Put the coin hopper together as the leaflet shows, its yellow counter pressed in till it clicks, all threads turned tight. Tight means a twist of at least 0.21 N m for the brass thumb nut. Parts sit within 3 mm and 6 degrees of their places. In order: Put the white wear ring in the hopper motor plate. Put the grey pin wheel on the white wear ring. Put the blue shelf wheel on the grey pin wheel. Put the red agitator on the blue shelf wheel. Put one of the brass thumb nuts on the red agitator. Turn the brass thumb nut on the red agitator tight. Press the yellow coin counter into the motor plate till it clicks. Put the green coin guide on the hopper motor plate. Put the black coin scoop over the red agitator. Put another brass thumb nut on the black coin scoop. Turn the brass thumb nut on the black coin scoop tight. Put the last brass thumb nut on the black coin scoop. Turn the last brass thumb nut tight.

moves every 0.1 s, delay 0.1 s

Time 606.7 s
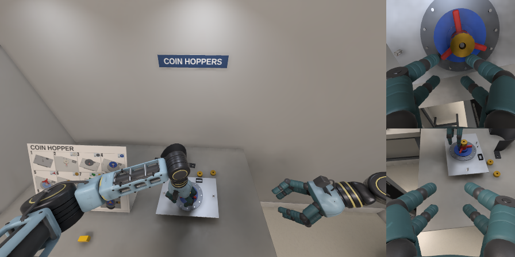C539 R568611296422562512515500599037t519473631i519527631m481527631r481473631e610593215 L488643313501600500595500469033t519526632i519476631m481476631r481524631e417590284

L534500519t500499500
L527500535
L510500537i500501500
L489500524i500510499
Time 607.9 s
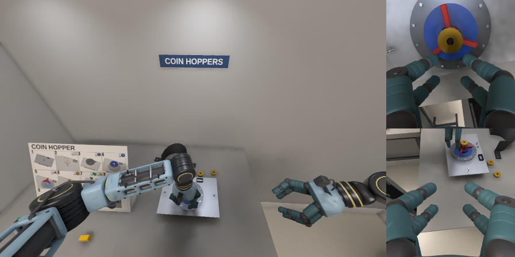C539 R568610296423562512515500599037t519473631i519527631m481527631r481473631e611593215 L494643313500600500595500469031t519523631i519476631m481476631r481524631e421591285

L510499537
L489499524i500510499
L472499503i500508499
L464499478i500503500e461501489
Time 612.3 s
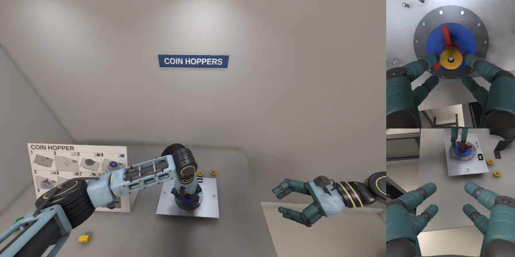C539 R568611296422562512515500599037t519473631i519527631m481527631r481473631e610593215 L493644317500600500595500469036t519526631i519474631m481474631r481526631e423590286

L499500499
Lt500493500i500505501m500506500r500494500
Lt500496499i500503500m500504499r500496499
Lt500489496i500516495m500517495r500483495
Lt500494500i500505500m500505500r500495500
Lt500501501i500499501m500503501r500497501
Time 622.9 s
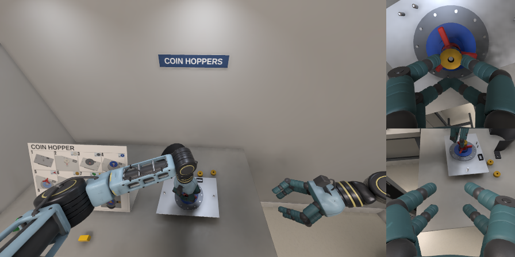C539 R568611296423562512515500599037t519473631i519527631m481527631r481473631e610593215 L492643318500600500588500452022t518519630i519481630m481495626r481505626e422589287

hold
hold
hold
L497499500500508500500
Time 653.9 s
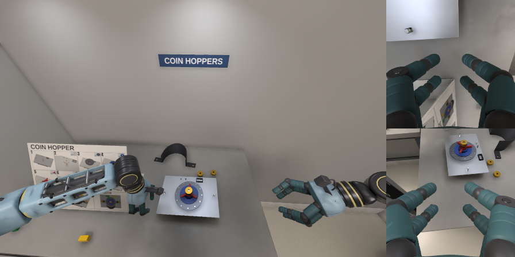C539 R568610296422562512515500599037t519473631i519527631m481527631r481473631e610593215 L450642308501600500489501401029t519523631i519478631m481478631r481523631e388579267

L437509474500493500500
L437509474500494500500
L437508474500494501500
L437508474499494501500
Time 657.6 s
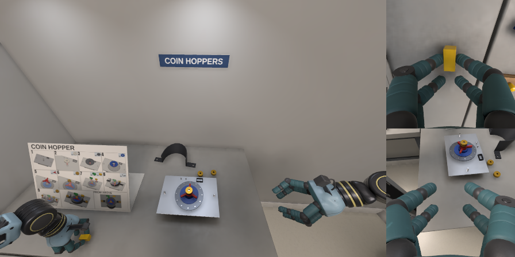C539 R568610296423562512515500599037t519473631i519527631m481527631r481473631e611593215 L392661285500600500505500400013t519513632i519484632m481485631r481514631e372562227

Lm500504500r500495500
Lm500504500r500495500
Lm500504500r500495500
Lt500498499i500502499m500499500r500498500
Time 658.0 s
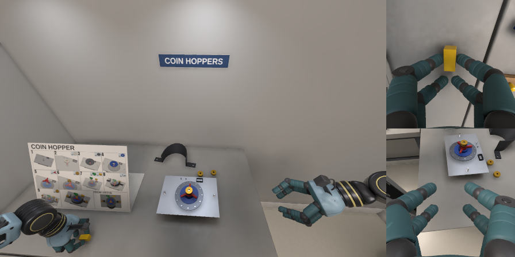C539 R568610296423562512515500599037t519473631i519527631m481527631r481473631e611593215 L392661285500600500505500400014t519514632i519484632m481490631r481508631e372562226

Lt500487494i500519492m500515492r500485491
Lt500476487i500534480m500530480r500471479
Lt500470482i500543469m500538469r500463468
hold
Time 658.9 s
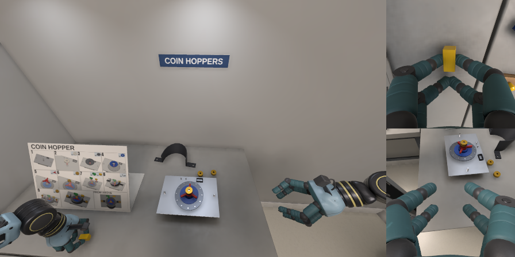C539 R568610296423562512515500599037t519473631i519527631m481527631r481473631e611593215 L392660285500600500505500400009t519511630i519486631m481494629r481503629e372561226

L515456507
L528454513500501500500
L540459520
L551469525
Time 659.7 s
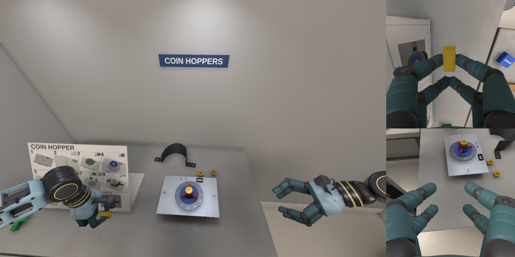C539 R568610296423562512515500599037t519473631i519527631m481527631r481473631e611593215 L418639298499600500503500400009t519511630i519486631m481494629r481503629e373565237

L563499530500502499500
L563499530501502499500
L563499530501502499500
L563499530
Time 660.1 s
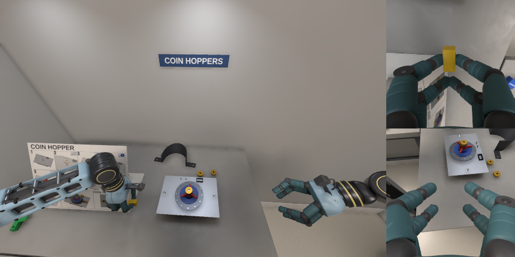C539 R568610296423562512515500599037t519473631i519527631m481527631r481473631e610593215 L439638309499600499501499400009t519511630i519486631m481494629r481503629e380573257

L563499530501502500500
L562500530501502500500e549510547
L562500530501502499500e552506543
L562500530501502499500e555503539
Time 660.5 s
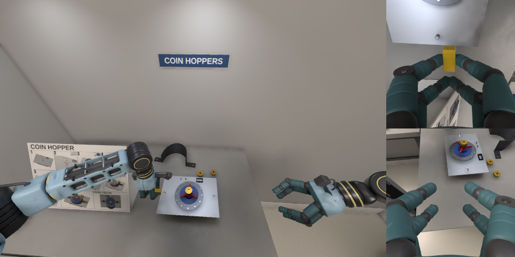C539 R568610296423562512515500599037t519473631i519527631m481527631r481473631e610593215 L460638320499600499498499400009t519511630i519486631m481494629r481503629e395579275

L562500530
L562499530501502499500
L562499530
L559502529t500473484i500542468
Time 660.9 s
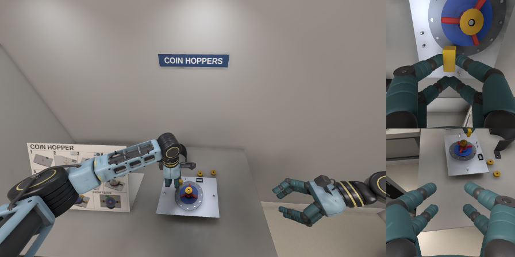C539 R568610296423562512515500599037t519473631i519527631m481527631r481473631e610593215 L482638330499600499496499400009t519511630i519486631m481494629r481503629e415580288

L555507527501501499500
L544515522
L529522515
L515522508502501500500
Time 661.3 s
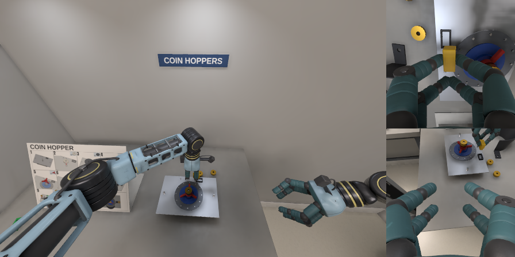C539 R568610296423562512515500599037t519473631i519527631m481527631r481473631e610593214 L500641339499600498496498400009t519511630i519486631m481494629r481503629e438579293

L504515503
L500507501
L499502499501500499500
hold
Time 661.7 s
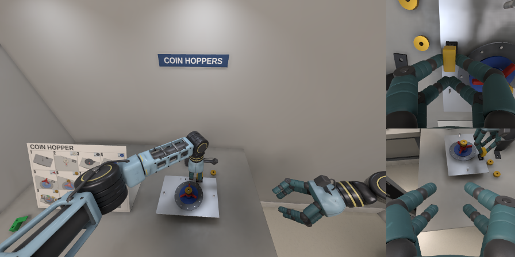C539 R568610296423562512515500599037t519473631i519527631m481527631r481473631e610593215 L503646341499600500495500400009t519511630i519486631m481494629r481503629e445581292

hold
hold
L498501498502500499500
L498503496504500498500
L498505496
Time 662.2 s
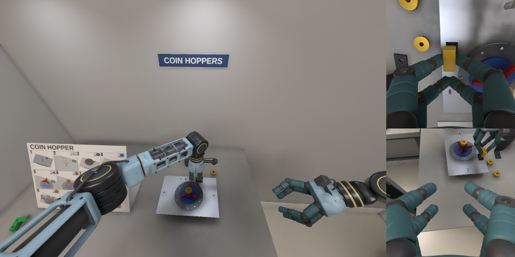C539 R568610296422562512515500599037t519473631i519527631m481527631r481473631e610593215 L503646341500600500495500400009t519511630i519486631m481494629r481503629e444581292

L498506497
L499507498
L499507499
L499507499
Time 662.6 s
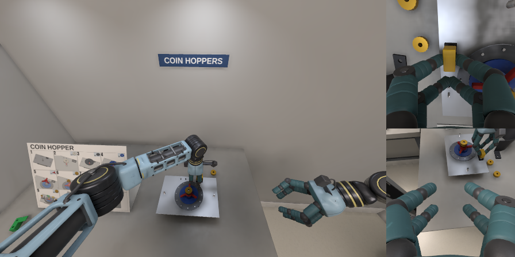C539 R568610296423562512515500599037t519473631i519527631m481527631r481473631e610593215 L503648340501600503495503400009t519511630i519486631m481494629r481503629e442583292

L499508499
L500508499
L499508499
L499511499
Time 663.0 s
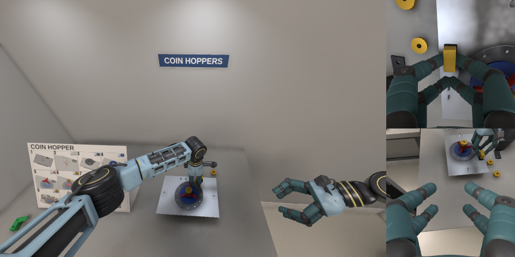C539 R568610296422562512515500599037t519473631i519527631m481527631r481473631e610593215 L503650341502600504495504400009t519511630i519486630m481494629r481503629e442584292

L499513499e504501499
L499514499t500472483i500541470
L500500500500500500500
L500500500499500501500
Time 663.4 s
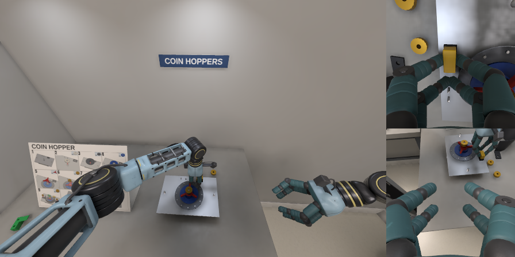C539 R568610297423562512515500599037t519473631i519527631m481527631r481473631e610593216 L503651341503600504495504400008t519511630i519486630m481494629r481503629e442584293

hold
hold
hold
hold
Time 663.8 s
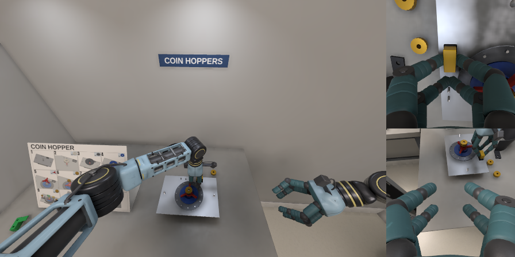C539 R568610296423562512515500599037t519473631i519527631m481527631r481473631e610593215 L503650341503600504495504400009t519511630i519486630m481494629r481503629e442583292

L500499499500499501500
L500497499
hold
hold
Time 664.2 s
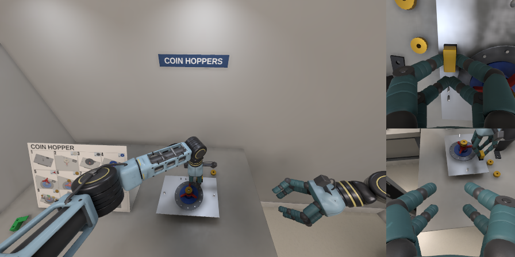C539 R568610296422562512515500599037t519473631i519527631m481527631r481473631e610593215 L503650340502600504495504400009t519511630i519486630m481494629r481503629e442583292

hold
L499499499
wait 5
Lm500535471r500466470
Lm500534471r500467470
Lt500479489i500531482m500525482r500476481
Lt500494498i500510497m500506496r500494496
Lt500501500i500499500m500495500r500505500
Lt500503500i500497500m500493501r500507501
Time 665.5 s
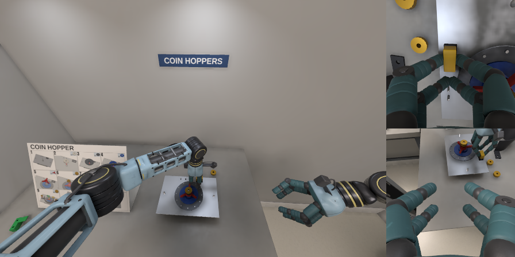C539 R568610296422562512515500599037t519473631i519527631m481527631r481473631e610593215 L502650340501600504495504400011t519512630i519485631m481493629r481504629e442583292

L499500499t500505500i500495500m500490501r500510501
Lt500507500i500492500m500489502r500515502
Lt500507500i500494500m500491501
Lt500503500i500499500r500512502
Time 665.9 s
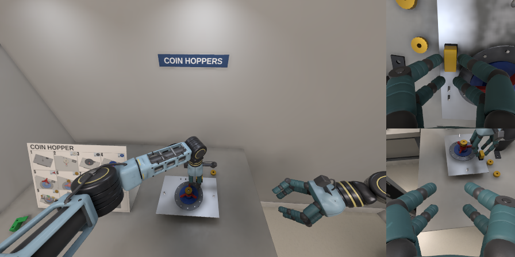C539 R568610296422562512515500599037t519473631i519527631m481527631r481473631e610593215 L502650340501600504495504400023t519519630i519479631m481483630r481512629e442583291

L499497498r500511502
L499488498500500501500r500509502
L497477496t500508501i500492501m500491501r500517502
L490466488500503500500t500516501i500485501m500484501r500518501
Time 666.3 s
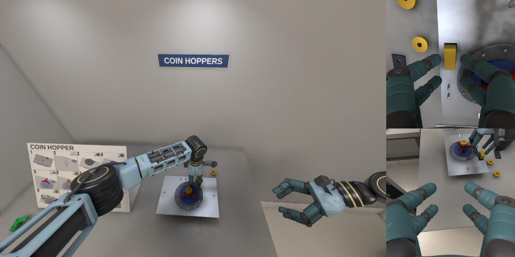C539 R568610296422562512515500599037t519473631i519527631m481527631r481473631e610593215 L502648340501600503495503400025t519520630i519479631m481479631r481523631e442582292

L481463478500507499500i500485500r500512499
L470470465499512498500m500491500r500506500
L461479456499516497500r500501500
L455489450498519497500e437499483
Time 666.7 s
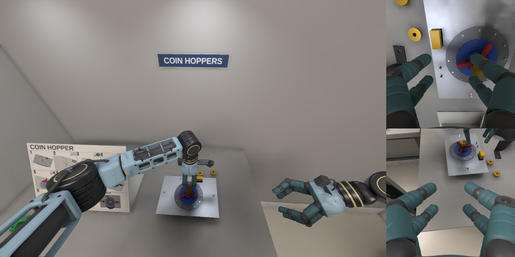C539 R568610296422562512515500599037t519473631i519527631m481527631r481473631e610593214 L496637332503600504486504401055t519536631i519465631m481464631r481537631e430580292

L454495448498522497500r500499500
L454499447497523497500
L454500447496524496500
L453500447495525496500
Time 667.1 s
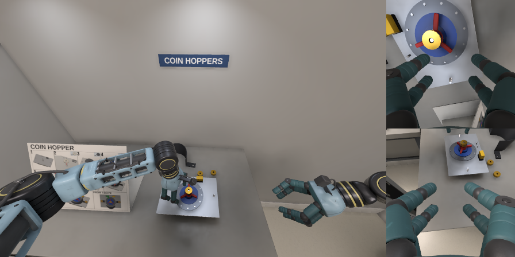C539 R568610296422562512515500599037t519473631i519527631m481527631r481473631e610593215 L481635315508600501462504408056t519536631i519464631m481464631r481536631e409580285

L452500449495527496500
L450500451495528497500
L447500455495529497500
L443500461494529497500
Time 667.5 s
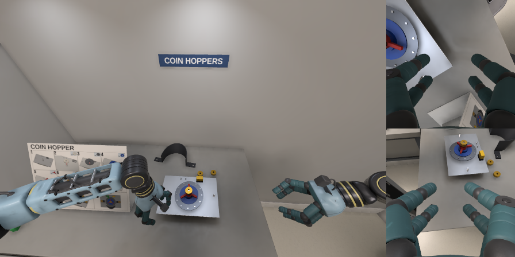C539 R568610296422562512515500599037t519473631i519527631m481527631r481473631e610593215 L465635299511599494436503424056t519536631i519464631m481464631r481536631e391578271

L440500467494530497500
L436499474493530497500
L434499481493531498500
L432499489493531499500
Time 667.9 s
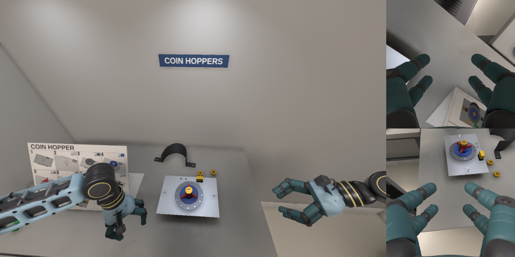C539 R568610296422562512515500599037t519473631i519527631m481527631r481473631e610593215 L445635288512598484413502450056t519536631i519464631m481464631r481536631e378572254

L432499496493531499500
L432499500493531499500
L432500503493532500500
L432500504493532501500
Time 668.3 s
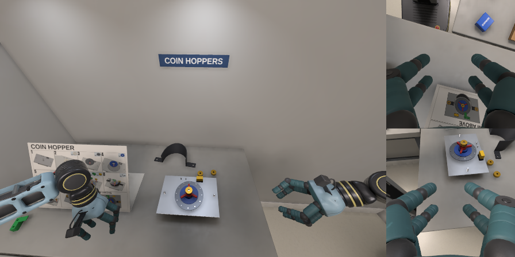C539 R568610296422562512515500599037t519473631i519527631m481527631r481473631e611593215 L422634287506596473401501484056t519536631i519464631m481464631r481536631e374566242

L432499505493532502500
L432499504493531502500
L431499504494531503500
L432499504494531503500
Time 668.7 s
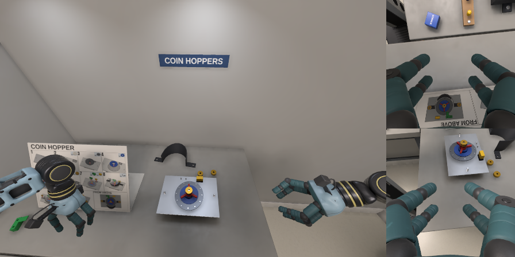C539 R568610296423562512515500599037t519473631i519527631m481527631r481473631e611593215 L399634289494594466402501521056t519536631i519464631m481464631r481536631e373565239

L432499504495530504500
L432499504495530504500
L432499504495529504500
L432499504495528505500
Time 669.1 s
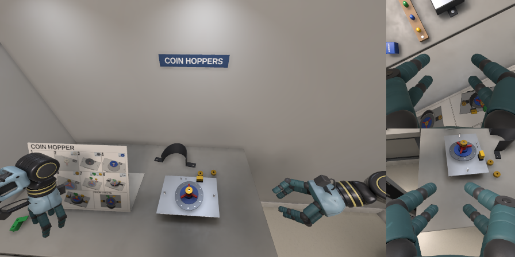C539 R568610296423562512515500599037t519473631i519527631m481527631r481473631e611593215 L375634291479591465415501553056t519536631i519464631m481464631r481536631e373564237

L432499503496527505500
L432499503497527505500
L432499503497526505500
L432501503498525506500
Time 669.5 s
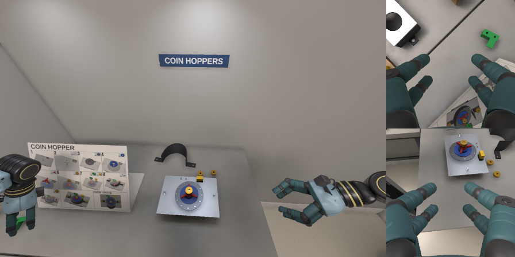C539 R568610296423562512515500599037t519473631i519527631m481527631r481473631e611593215 L352634292465589470436501577056t519536631i519464631m481464631r481536631e373563236

L432504503498523506500
L434512503499522505500e499500505
L440521503499520505500
L451529502499516504500
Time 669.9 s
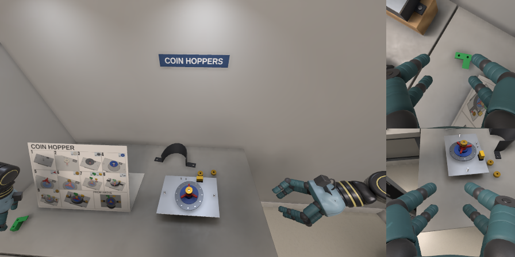C539 R568610296423562512515500599037t519473631i519527631m481527631r481473631e611593215 L329637294454586478458500591056t519536631i519464631m481464631r481536631e373563236

L464535501500511504500
L479533500
L489527500
L496516499
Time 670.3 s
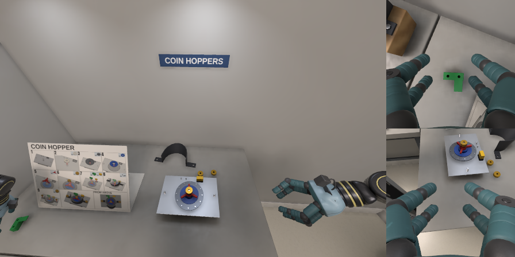C539 R568610296423562512515500599037t519473631i519527631m481527631r481473631e611593215 L318648295449584483469500595056t519536631i519464631m481464631r481536631e374567241

hold
L500502498500501500500
hold
hold
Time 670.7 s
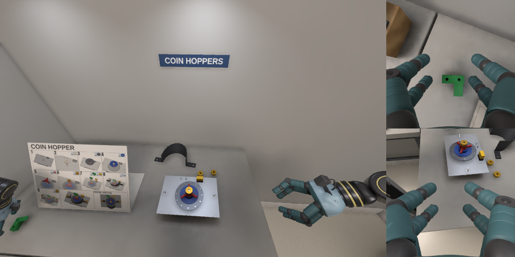C539 R568610296423562512515500599037t519473631i519527631m481527631r481473631e611593215 L317651295449584484470500595056t519536631i519464631m481464631r481536631e374569242

L501500500
L502503503500501500500
L503505506500502499500
L502504505
hold
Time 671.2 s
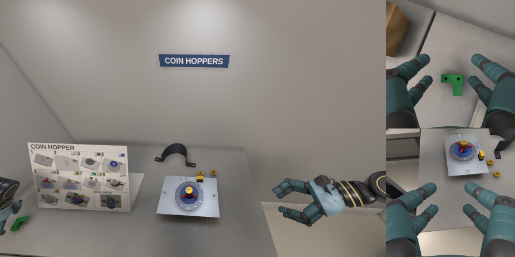C539 R568610296423562512515500599037t519473631i519527631m481527631r481473631e611593215 L317652296449585485471500596056t519536631i519464631m481464631r481536631e375569243

L501500500
hold
hold
L501509499
L501518498500501500500
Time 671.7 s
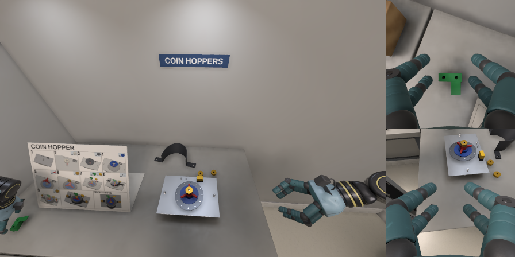C539 R568610296423562512515500599037t519473631i519527631m481527631r481473631e611593215 L318652297449585485472500596056t519536631i519464631m481464631r481536631e375570244

L501521498
L501517499
L501511499
L501506499t500494500i500506500m500506500r500494500
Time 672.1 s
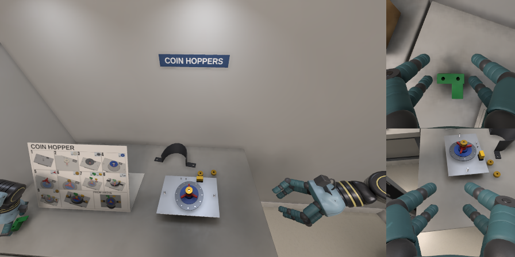C539 R568610296423562512515500599037t519473631i519527631m481527631r481473631e611593215 L318659296449585485473500596056t519536631i519464631m481464631r481536631e376573246

Lt500488500i500512500m500512500r500488500
L500501499t500488500i500512500m500512500r500488500
Lt500489500i500512500m500512500r500488500
Lt500499499i500502500m500503499r500497499
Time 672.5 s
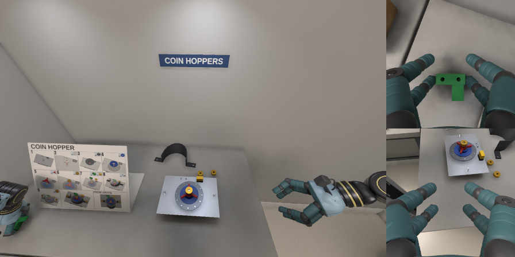C539 R568610296423562512515500599037t519473631i519527631m481527631r481473631e611593215 L318660296449585485473500596038t519527632i519472631m481471632r481529632e377573247

Lt500498498i500504498m500508497r500492497
Lt500497498i500507497m500513496r500487496
hold
hold
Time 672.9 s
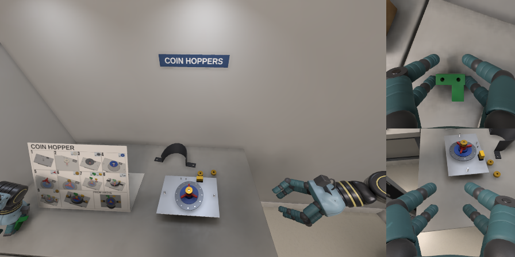C539 R568610296423562512515500599037t519473631i519527631m481527631r481473631e611593215 L318661297449585485473500596028t519522630i519478630m481472631r481528631e377574247

Lm500513497
Li500501500
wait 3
L502487499
L504474499500499500500
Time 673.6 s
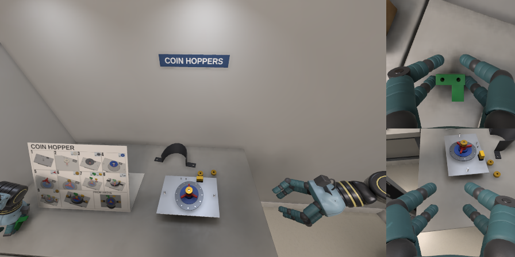C539 R568610296423562512515500599037t519473631i519527631m481527631r481473631e611593215 L318660296449585485473500596020t519520629i519484628m481472631r481528631e377574247

L512460498500495500500
L522454497500490500500
L536455497500482500500
L549462496500475500500
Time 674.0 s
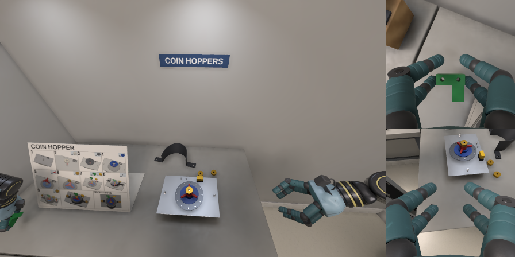C539 R568610296423562512515500599037t519473631i519527631m481527631r481473631e611593215 L322648296450585482466500594020t519520629i519484628m481472631r481528631e374568242

L559472495500469500500
L564482495499466500500
L566490494499463500500
L567496494499461499500
